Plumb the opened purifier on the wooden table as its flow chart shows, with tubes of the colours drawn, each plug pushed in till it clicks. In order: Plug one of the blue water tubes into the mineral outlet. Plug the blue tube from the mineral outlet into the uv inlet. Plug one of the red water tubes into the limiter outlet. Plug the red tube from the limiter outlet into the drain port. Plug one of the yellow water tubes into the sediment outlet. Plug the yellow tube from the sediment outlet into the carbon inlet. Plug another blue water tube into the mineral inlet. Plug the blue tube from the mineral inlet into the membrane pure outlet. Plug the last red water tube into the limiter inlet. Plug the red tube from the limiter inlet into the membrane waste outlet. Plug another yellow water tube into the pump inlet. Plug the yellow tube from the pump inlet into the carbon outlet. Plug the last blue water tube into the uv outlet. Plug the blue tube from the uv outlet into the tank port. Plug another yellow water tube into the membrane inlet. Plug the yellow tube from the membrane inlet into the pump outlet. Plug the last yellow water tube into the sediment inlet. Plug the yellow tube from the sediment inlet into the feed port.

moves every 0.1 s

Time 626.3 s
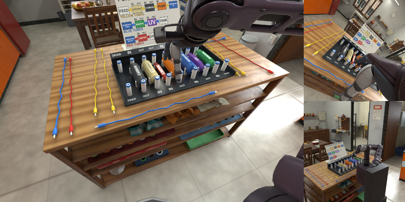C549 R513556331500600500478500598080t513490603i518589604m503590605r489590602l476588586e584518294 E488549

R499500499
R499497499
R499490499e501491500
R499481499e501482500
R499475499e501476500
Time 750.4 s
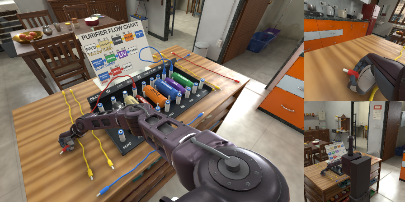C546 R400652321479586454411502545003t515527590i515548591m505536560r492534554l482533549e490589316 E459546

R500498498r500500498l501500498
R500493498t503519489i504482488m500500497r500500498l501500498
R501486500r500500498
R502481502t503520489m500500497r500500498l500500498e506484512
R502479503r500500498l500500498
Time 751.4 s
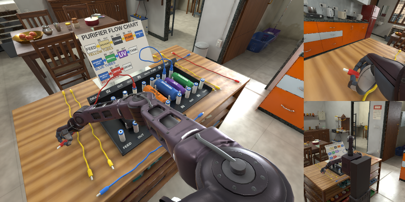C546 R401643323479586454411502545003t514528590i516548591m505538553r492534548l482534543e493582322 E459546

hold
hold
R501497499502499501500
R502493500503497501500m500500499r499501499l500501500
R503488502506494502500
R503484503509491503500
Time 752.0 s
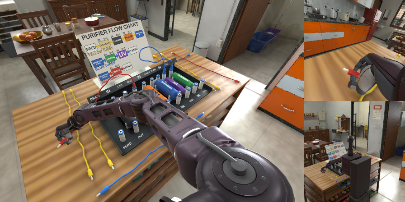C546 R402640324480589458408497539003t514528590i516548591m505538553r491536547l482535543e494580323 E459546

R504482504512489505500
R504481504513488505500
R505481504514488505500
R504482503514488505500
R505482503514488505500
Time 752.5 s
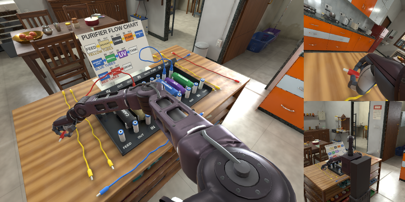C546 R404631327478595476403482517002t514528590i516548591m505538552r491536547l482535543e499576327 E459546

R504482503515488505500
R505483505515488505500
R506484505515488505500e510490506
R507484505514489505500
R507484505514489505500
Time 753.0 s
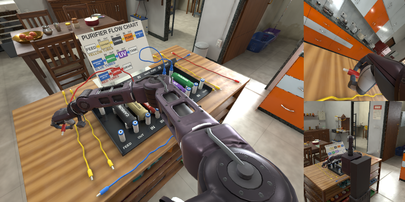C546 R407623331472596497405472490002t514528590i516548591m505538552r491536547l482535543e505571330 E459546

R507485506515489505500
R508486507515489505500
R509487507515490505500
R509488508516490505500
R509488508516490505500
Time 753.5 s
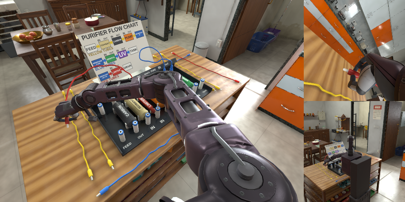C546 R411616336462591517412470464002t514528590i516548591m505538552r491536547l482535543e511569333 E459546

R510489509516490505500
R511490509516490504500
R511491509516491504500
R511493509516491505500
R511494510516491505500
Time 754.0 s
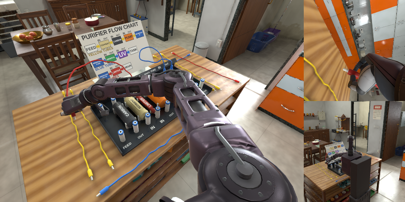C546 R416611342450579535422477442002t514528590i516548591m505538552r491536547l482535543e519569334 E459546

R512495510517491504500
R513496511517492504500
R513498512516492505500
R515498514515492505500
R519501518512494503500
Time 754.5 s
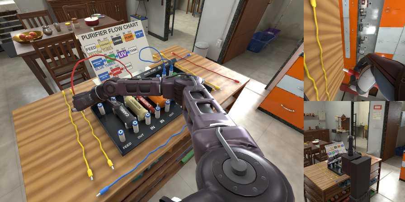C546 R423609350438563547433490426002t514528590i516548591m505538552r491536547l482535543e527573333 E459546

R522503523509496502500e517508497
R523508530506498501500
R520512534
R511517535
R500520532
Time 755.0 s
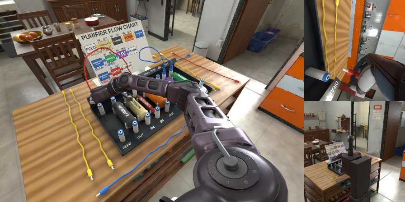C546 R432615367436559549436494424002t514528590i516548591m505538552r491536547l482535543e531579331 E459546

R491521524
R488518517
R490512509
R494505503
R498501500
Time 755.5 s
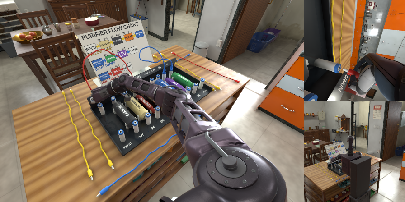C546 R428622374436559549436494424002t514528590i516548591m505538552r491536547l482535543e519584329 E459546

R499500499
hold
hold
hold
hold
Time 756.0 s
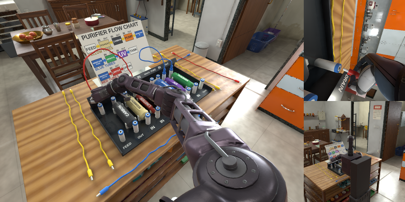C546 R428622374436559549435494424002t514528590i516548591m505538552r491536547l482535543e518584329 E459546

hold
R501503499
R501506499
R500507498
R500505498
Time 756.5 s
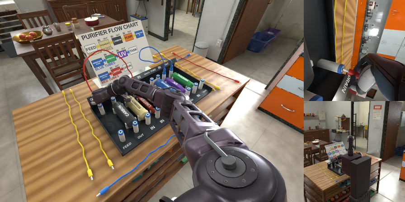C546 R428625374436559549435494424002t514528590i516548591m505538552r491536547l482535543e518585328 E459546

R499502499
R498500500
R498500500
R498501500
R500501499501500502500
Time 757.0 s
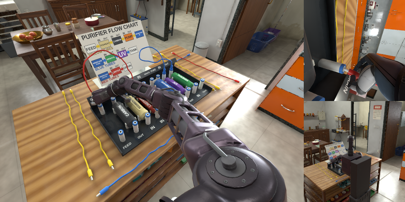C546 R427626374436559549435494424002t514528590i516548591m505538552r491536547l482535543e516585328 E459546

R502501498503500503500
R503501496504500505500
R504501495505500506500
R504502495505501506500
R504502496504501505500
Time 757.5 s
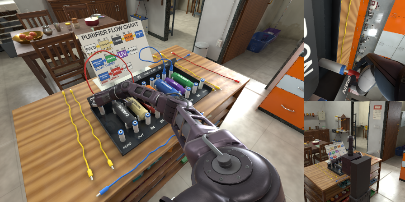C546 R429626373431549554435493424002t513528590i516548591m505538552r491536547l482535543e520589326 E459546

R503501497503500503500e507503499
hold
Rt504520487i504480486r500501500
hold
hold
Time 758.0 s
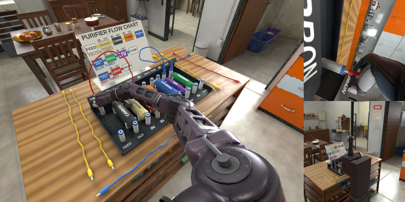C546 R429626373430547555436494424002t513528590i516548592m505538552r491536547l482535543e522590326 E459546

hold
hold
hold
hold
R501502499
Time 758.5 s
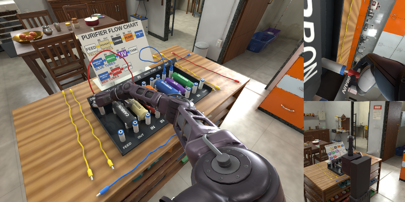C546 R429626373430546555436494424002t513528590i516548592m505538552r491536547l482535543e522590326 E459546

R501504499
R501507498
R501508499
R501508500
R501509500
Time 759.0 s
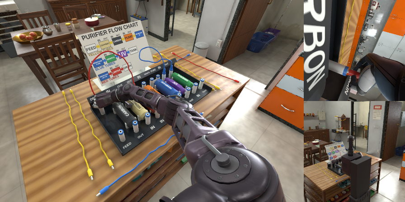C546 R429628374430546555436493424002t512528590i515549592m505538552r491536547l482535543e521591326 E459546

R501509501
R501510501
R501509502
R501508501
hold
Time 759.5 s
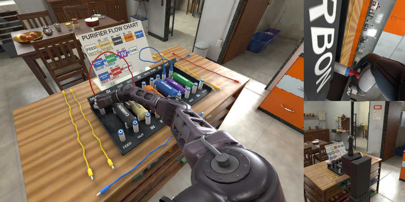C546 R429629374430546555436493424002t512528590i515549592m505538552r491536547l482535543e519592325 E459546

R501508500
hold
hold
R501504499
R500501499
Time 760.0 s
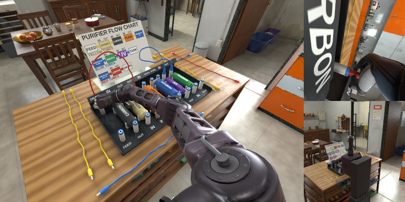C546 R429629374430546555436493424002t512528590i515549592m505538552r491536547l482535543e520592325 E459546

R500498499
R500497498t505520488
Rt503514494i503486491m500500502r500500501l500500501
Rt501503498i500499497m500500505r500499503l500499503
Rt501493500i499510499m500498507r500498507l501497505
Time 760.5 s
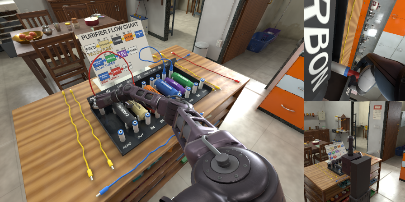C546 R429628373431547555436494424003t514527590i515550591m505537555r491536549l482535545e521591325 E459546

Rt501491501i499511500m500499507r500499504l501498505
Rt500490501i498511500
Rt500495500i499505500m500501503r500500502l500500502
Rt500499499i500501500
Rl500500501
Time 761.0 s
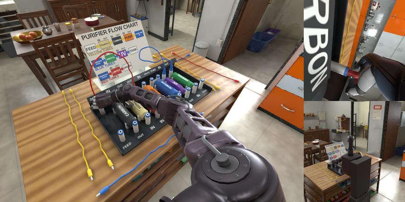C546 R429628373430547555436494424017t514518590i514560591m505537561r491535554l482533549e521591325 E459546

Rt500501500m500500501r500500501
Ri500499500
R502498497m500500502r500499501
R506496494
R511493489m500500501
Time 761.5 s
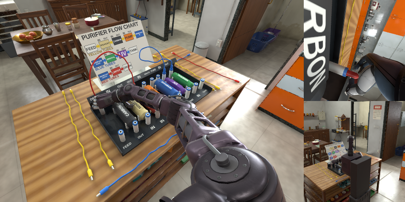C546 R431627372431547555436494424016t514519591i514559591m505537563r491534555l482533550e524591325 E459546

R516489485m500500499
R518483484499500500500m500500499
R516475485497499500500e530482506
R512464488495499499500
R509455491494498498500
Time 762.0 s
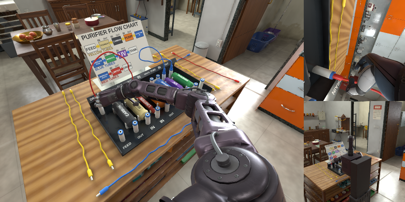C546 R439614365431550552436491424016t514519591i514559591m505537562r491534555l482533550e538584328 E459546

R507449492492498497500
R506446493492497497500
R506445494492497497500e507468508
R507445494492498497500e505470507
R506447494492498497500e503474505
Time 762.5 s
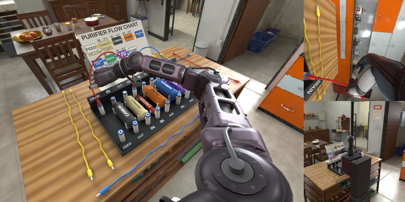C546 R443587362432561542438483423016t514519591i514559591m505537562r491534555l482533550e543568332 E459546

R506451494492498497500e501477504
R504463495494498498500e499483503
R502476497496499499500e498490502
R501489498e499495501
R500496498
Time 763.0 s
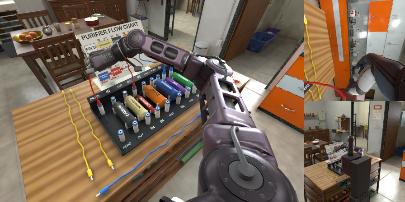C546 R444573360433565535439479424016t514519591i514559591m505537562r491534555l482533550e543560333 E459546

hold
hold
R498500496499499499500
R496499493496499498500t500501500
R493498486493499496500
R490498480489498494500
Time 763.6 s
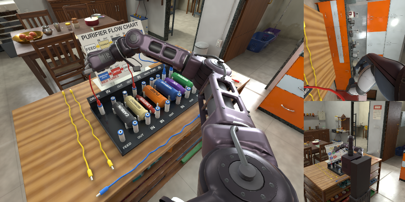C546 R443573357435569531439476424016t514520591i514559591m505537562r491534555l482533550e542560334 E459546

R488498475487497492500
R488498473485497490500
R488498472485497489500
R489498472485497488500
R490498471485498488500
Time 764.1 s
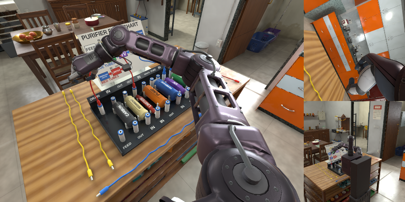C546 R438573344448585508438468428015t514520591i514559591m505537562r491534555l482533550e533557335 E459546

R490499471486499487500e482490502
R491499472487499487500
R492499471487498486500
R493499472488499485500
R494499472489499484500
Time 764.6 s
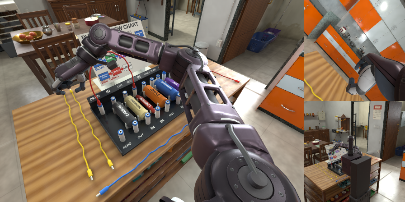C546 R434573329470594485431468435015t514520591i514559591m505537562r491534555l482533550e523553336 E459546

R495502472490500484500
R495506472491500484500
R495512472491500483500
R496519473492501483500
R496529474493502482500e484502498
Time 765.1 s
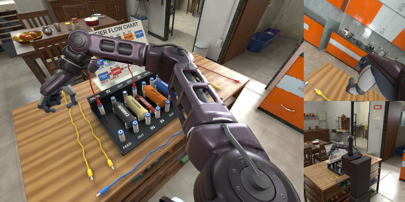C546 R433578314499595469423479440015t514520591i514559591m505537562r491534555l482533550e514552335 E459546

R497537475495502483500
R498544477496501484500
R498549480497501486500
R498553484498501489500e486521495
R499555487499501492500
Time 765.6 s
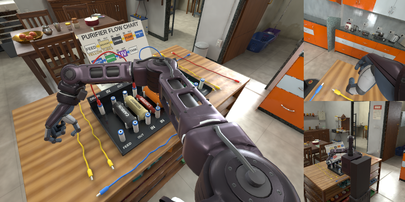C546 R432601304524589461418497443015t514520591i514559591m505537562r491534555l482533550e505559333 E459546

R499555491500501494500
R500554494500501496500
R500551496e493527491
R500545498e494523491
R500539499e494519492
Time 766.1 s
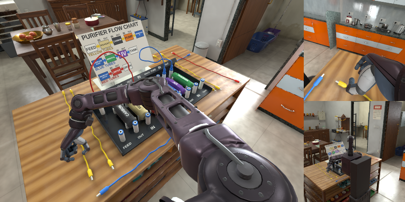C546 R432629301529587460418502444015t514520591i514559591m505537562r491534555l482533550e501573328 E459546

R500534499
R500528499
R500523499
R500516498
R500509498
